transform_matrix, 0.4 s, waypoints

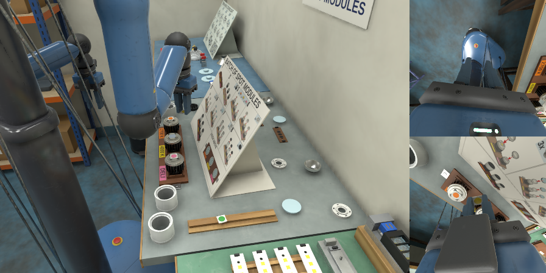R 328 -116 123, 0 0 -100, 15 -99 0, 21. L 198 209 110, 0 0 -100, 46 -89 0, 30. Base. Camera -342 -717 605, 66 51 -56, 59 -81 -4
right matrix: 0.988 0.152 0.003 0.328 0.152 -0.988 0.000 -0.116 0.003 0.000 -1.000 0.123; gripper: 0.021
left matrix: 0.887 0.462 0.000 0.198 0.462 -0.887 0.003 0.209 0.001 -0.002 -1.000 0.110; gripper: 0.030
base: 0.000 0.000 0.000

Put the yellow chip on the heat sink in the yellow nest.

right matrix: 0.830 0.558 0.000 0.263 0.558 -0.830 0.002 -0.129 0.001 -0.001 -1.000 0.128; gripper: 0.017
